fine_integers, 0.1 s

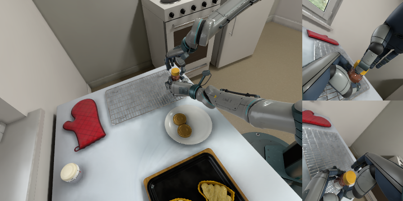R 674 76 904, 1 -1 -100, 95 -32 1, 57, tips 16 11 122, 19 82 123, 4 82 123, -13 78 120, -27 80 107. L 679 74 853, 48 -83 -28, -87 -48 -6, 33, tips 13 -19 122, 16 -66 123, 3 -67 123, -13 -68 119, -28 -62 108. Camera 502 616 1352, 35 -56 -75, -92 -37 -15
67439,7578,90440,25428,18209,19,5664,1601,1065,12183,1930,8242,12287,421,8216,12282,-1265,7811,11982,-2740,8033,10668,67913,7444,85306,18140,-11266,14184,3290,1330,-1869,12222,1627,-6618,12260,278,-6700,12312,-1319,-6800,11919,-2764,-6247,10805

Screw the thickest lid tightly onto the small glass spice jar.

67244,7645,90506,21335,23007,39,5252,1509,1337,12187,2026,8146,12292,405,8133,12284,-1266,8163,11897,-2783,8303,10634,67864,7425,85329,18137,-11266,14173,1770,1988,-6750,9912,1949,-3890,11348,444,-5223,11683,-1234,-6334,11811,-2766,-6233,10813
